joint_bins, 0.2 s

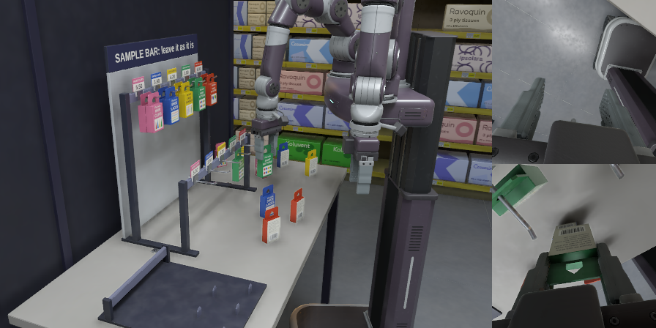R joints -36 40 28 99 1 13 81, 347 24 1005, 0 0 -100, -71 -71 0, 52. L joints 72 -2 60 109 0 13 -71, 136 420 1069, 0 0 -100, 0 -100 0, 66. Torso joints 915. Base. Camera 403 1412 1480, 1 -94 -35, -100 -1 1

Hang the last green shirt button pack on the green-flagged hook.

130 136 125 117 128 135 73 138 128 128 128 128 128 128 128 179 128 128 128 128
